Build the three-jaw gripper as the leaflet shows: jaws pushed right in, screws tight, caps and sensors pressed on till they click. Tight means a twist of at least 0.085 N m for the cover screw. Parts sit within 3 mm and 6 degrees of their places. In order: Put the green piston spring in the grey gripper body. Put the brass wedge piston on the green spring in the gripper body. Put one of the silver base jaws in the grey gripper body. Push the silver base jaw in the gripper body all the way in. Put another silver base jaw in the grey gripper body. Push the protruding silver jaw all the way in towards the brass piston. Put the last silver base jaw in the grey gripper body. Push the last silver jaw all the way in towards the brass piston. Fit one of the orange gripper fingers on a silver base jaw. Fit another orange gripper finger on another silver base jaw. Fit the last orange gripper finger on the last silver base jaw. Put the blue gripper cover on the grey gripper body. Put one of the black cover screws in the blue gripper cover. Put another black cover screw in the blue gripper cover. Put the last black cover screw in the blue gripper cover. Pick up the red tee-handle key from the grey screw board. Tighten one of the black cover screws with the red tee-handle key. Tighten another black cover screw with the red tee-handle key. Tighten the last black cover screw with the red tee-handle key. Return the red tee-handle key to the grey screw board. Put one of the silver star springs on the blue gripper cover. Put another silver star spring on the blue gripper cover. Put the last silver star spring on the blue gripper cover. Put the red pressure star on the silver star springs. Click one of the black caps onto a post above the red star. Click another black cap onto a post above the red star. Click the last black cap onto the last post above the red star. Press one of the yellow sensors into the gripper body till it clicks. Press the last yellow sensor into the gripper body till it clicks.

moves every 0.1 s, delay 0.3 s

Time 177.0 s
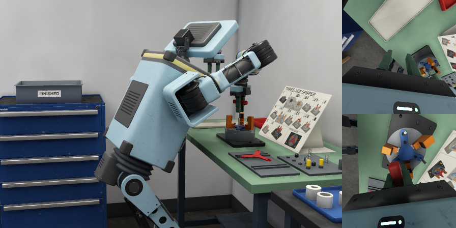C510 R585584761500600500571500570017e594512686 L562549843500600500577500436038e494527862

R500492500500493500500
R500492501500489500500
R500496500500483500500
R500499500500468500500
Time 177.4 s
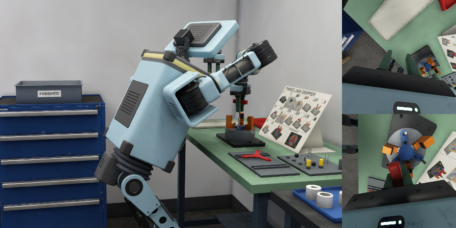C510 R585583761500600500568500573017e594512686 L562549843500600500577500436038e494527862

R500500500500454500500
R499500500500447500500
R499500500500446500500e506511500
R499500500500446500500
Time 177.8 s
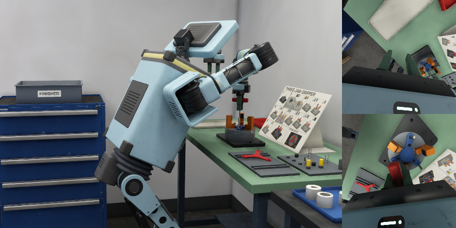C510 R585582761500600500528500596017e596515685 L562549843500600500577500436038e494527862

R499500500500445499500
R499501500500445499500
R500500500500446500500
R500500499499446500500
